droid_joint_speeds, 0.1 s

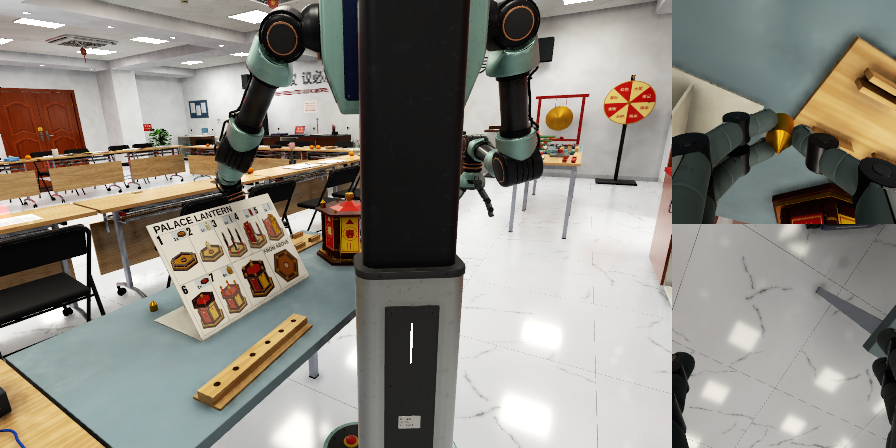R joints 7 14 94 15 -100 -89, 453 -319 908, 0 0 -100, 0 100 0, 126, tips 0 -75 146, 12 74 147, -12 74 147. L joints 20 30 50 44 -86 150, 447 437 837, -10 -31 -94, 99 -15 -5, 9, tips 0 13 145, 12 -13 146, -12 -13 146. Torso joints 872. Base. Camera -810 134 1249, 96 1 -28, 0 -100 -3

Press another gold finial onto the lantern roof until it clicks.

[0.00, 0.00, 0.00, 0.01, 0.00, 0.00, 0.00, 0.000, 0.000, 0.000, 0.000, 0.000, 0.000, 0.000, 0.000, 0.000, 0.33, -0.32, 0.15, -0.41, -0.42, 0.07, 1.00, 0.000, 0.000, 0.000, 0.000, 0.000, 0.000, 0.000, 0.000, 0.000, 0.000, 0.000, 0.000, 0.00]
